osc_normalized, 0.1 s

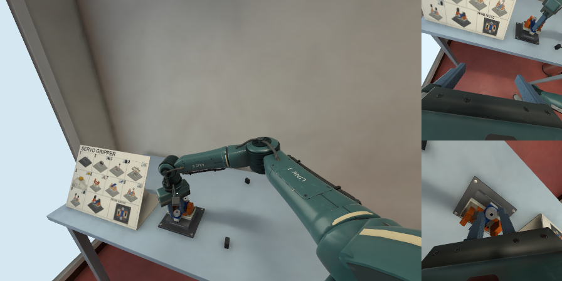R 533 -119 887, 0 -1 -100, -9 100 -1, 31. L 439 270 981, 51 -52 -69, -71 -71 0, 110. Base. Camera 111 -44 1361, 81 -44 -39, -48 -88 0

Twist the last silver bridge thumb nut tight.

[0.001, 0.002, -0.001, 0.000, 0.000, 0.000, 0.78, 0.000, 0.000, 0.000, 0.000, 0.000, 0.000, -1.00, 0.000, 0.000, 0.000]
